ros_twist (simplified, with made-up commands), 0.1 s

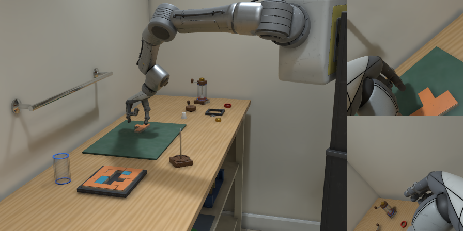R 293 -484 403, 70 55 -47, 57 -82 -10, 104, tips 9 -10 133, 25 112 135, 7 113 135, -11 113 131. L 759 106 53, 1 0 -100, -97 -25 -1, 43, tips 12 -10 134, 16 -91 135, 7 -47 80, -11 -43 71. Base. Camera -468 1495 600, 57 -77 -27, -81 -59 -1

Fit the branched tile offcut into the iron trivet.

right_twist: {linear: {x: 0.000, y: 0.000, z: 0.000}, angular: {x: 0.00, y: 0.00, z: 0.00}}
right_gripper: {position: 0.104}
right_thumb: {thumb_x: 0.000, thumb_y: 0.000, thumb_z: 0.000}
right_index: {index_x: 0.000, index_y: 0.000, index_z: 0.000}
right_middle: {middle_x: 0.000, middle_y: 0.000, middle_z: 0.000}
right_ring: {ring_x: 0.000, ring_y: 0.000, ring_z: 0.000}
left_twist: {linear: {x: 0.006, y: -0.043, z: -0.015}, angular: {x: 0.00, y: 0.00, z: 0.00}}
left_gripper: {position: 0.043}
left_thumb: {thumb_x: 0.000, thumb_y: 0.000, thumb_z: 0.000}
left_index: {index_x: 0.000, index_y: 0.000, index_z: 0.000}
left_middle: {middle_x: 0.000, middle_y: 0.000, middle_z: 0.000}
left_ring: {ring_x: 0.000, ring_y: 0.000, ring_z: 0.000}
cmd_vel: {linear: {x: 0.000, y: 0.000}, angular: {z: 0.00}}
